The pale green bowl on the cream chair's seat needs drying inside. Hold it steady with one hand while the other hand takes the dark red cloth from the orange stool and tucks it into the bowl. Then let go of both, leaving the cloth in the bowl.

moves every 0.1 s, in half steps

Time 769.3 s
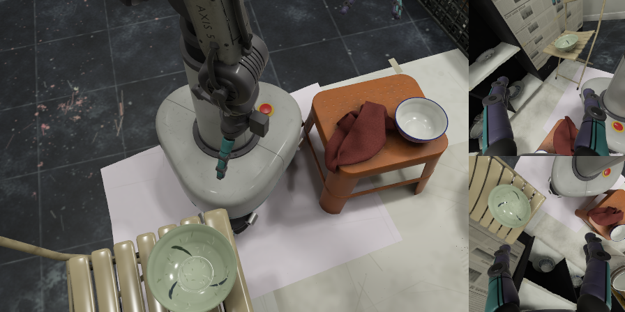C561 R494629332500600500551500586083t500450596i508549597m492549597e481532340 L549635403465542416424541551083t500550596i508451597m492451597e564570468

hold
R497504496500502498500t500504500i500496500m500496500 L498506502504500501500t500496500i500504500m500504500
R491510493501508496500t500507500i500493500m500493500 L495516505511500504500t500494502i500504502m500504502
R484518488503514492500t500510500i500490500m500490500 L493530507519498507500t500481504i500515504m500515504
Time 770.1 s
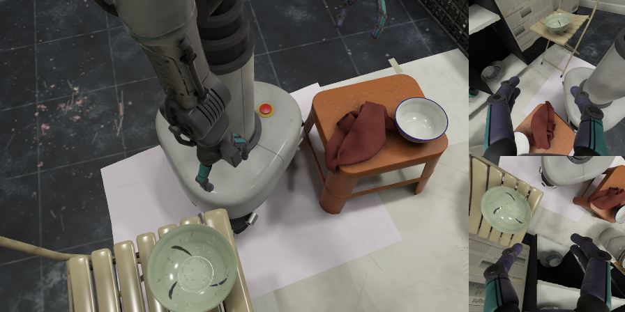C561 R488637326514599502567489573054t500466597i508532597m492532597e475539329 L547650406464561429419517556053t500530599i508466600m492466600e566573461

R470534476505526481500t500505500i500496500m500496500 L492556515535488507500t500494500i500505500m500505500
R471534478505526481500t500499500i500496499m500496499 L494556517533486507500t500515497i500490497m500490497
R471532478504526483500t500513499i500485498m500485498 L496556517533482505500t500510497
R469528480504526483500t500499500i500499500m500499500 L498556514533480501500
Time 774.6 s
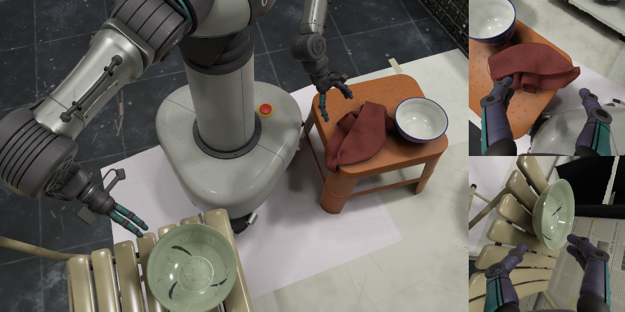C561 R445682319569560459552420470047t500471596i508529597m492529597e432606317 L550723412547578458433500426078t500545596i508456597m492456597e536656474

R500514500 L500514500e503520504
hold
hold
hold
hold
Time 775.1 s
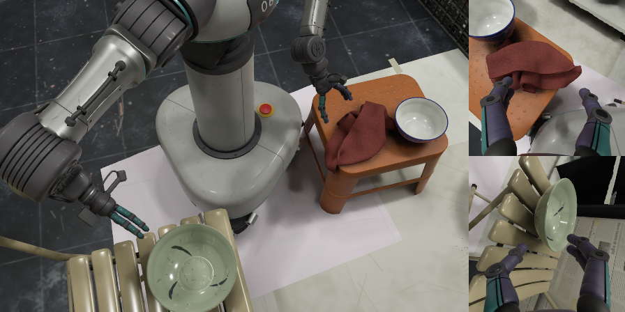C561 R445683319569560459552420470047t500471596i508529597m492529597e433608317 L550724411547578458433500426078t500545596i508456597m492456597e537658475

R509516493t500502500i500498500m500498500
R520530487t500505500i500495500m500495500
R528538484
R530542482t500505500i500495500m500495500
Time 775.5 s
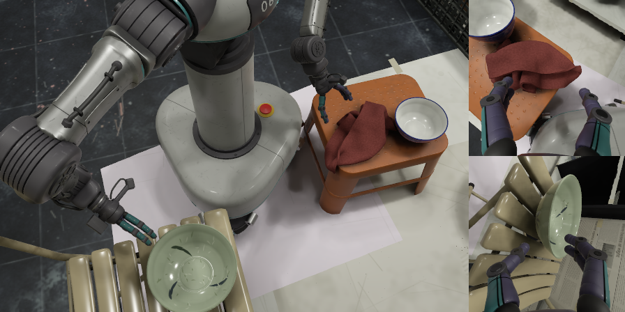C561 R449688317569560459552420470040t500474596i508525597m492525597e432611317 L550724411547578458433500426078t500545596i508456597m492456597e537658475

R528540482t500505500i500495500m500495500
R526536484500502500500t500505500i500495500m500495500
R524532484t500505500i500495500m500495500
R520528487t500505500i500495500m500495500
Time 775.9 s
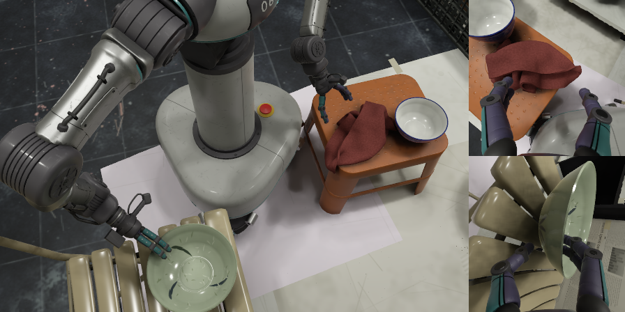C561 R455696313569560459551420469029t500480596i508520597m492520597e430617319 L550724411547578458433500426078t500545596i508456597m492456597e537658475

R511516494t500505500i500495500m500495500
Rt500505500i500495500m500495500
R500500500t500505500i500495500m500495500
Rt500505500i500495500m500495500
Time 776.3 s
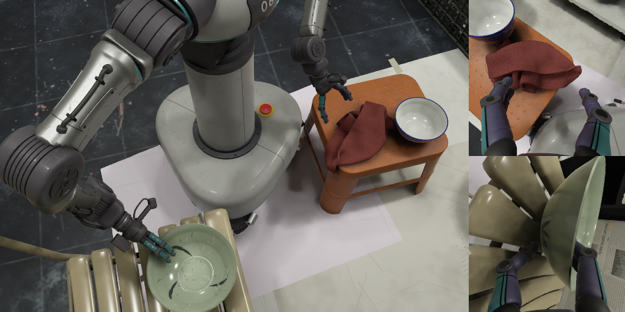C561 R456699312569560459551420469017t500486596i508514597m492514597e430618319 L550724411547578458433500426078t500545596i508456597m492456597e537658475

Rt500505500i500495500m500495500
Rt500505500i500495500m500495500
Rt500505500i500494500m500494500
Rt500505500i500494500m500494500
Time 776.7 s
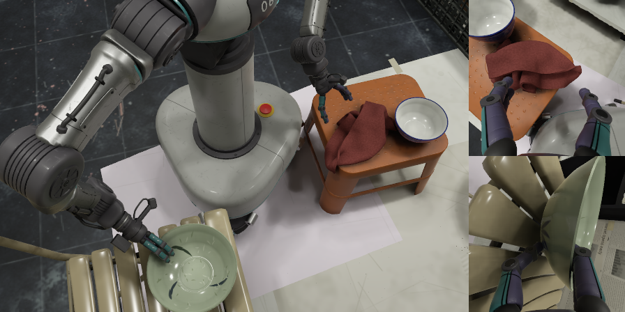C561 R456699312569560459551420469006t500491596i508508597m492509597e430618319 L550724411547578458433500426078t500545596i508456597m492456597e537658475

Rt500500499i500494500m500494500
Rt500503499i500497499m500498499
Rt500516491i500491495m500490495
Rt500527481i500484489m500483489
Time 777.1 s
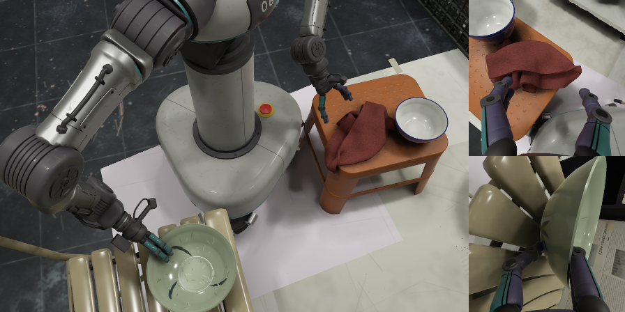C561 R456699312568560459552420469001t500492596i508503596m492504596e430618319 L550724411547578458433500426078t500545596i508456597m492456597e537658475

R500496500t500531472i500479485m500477484
R500482500500500500500t500530473 L506504497
R505468503500498500500t500529474m500478484 L511510494
R523468517500490500500t500528475 L515514492
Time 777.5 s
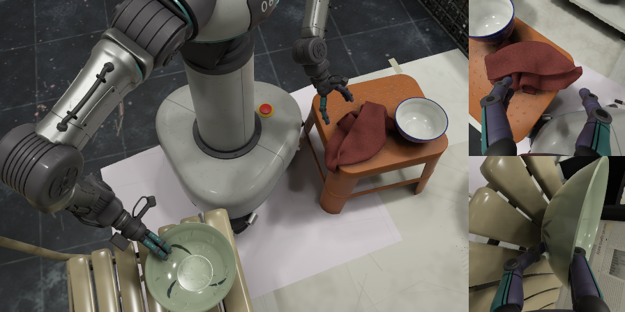C561 R457695312568561459552421469000t500494595i508502595m492503596e431615318 L551725411547578458433500426078t500545596i508456597m492456597e537659474

R541474530500480498500 L519518491
R552484539500474498500 L525522488
R557494544500472498500 L528526486
R561498544500470498500 L532528483
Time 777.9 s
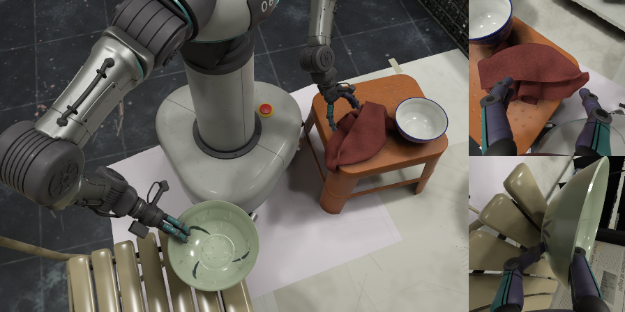C561 R467692320574561472557420478000t500494595i508502595m492503596e432612317 L556730408547578458433500426078t500545596i508456597m492456597e538660469

R561498544500470500500 L534532483
R559498546500470500500 L530532483
R559498544500470498500 L526530486
R559498544500470498500 L522528487
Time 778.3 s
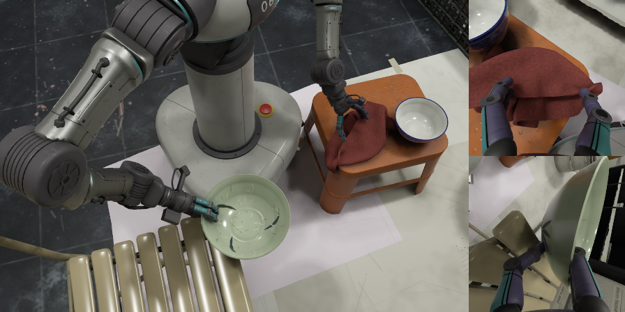C561 R481692330579561490560421492000t500494595i508502595m492503596e432615317 L563736405547578458433500426078t500545596i508456597m492456597e538663461

R559498544500472498500 L516528487
R559500546500472500500 L513526490
R561500544500470500500e490540512 L511524492
R559498542500472500500e488548518 L511522492
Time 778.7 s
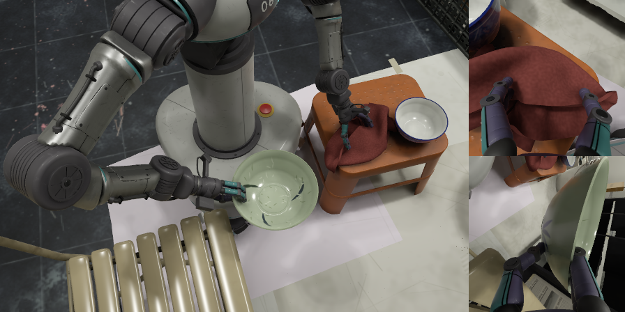C561 R494692340579561507561421505000t500495595i508502595m492503596e431622319 L566742402547578458433500426078t500545596i508456597m492456597e536665453

R554498541500474498500 L509520491
R550496535499476496500 L507518493
R536496527500482498500 L505516495
R520496515500490500500 L502512498m500503501
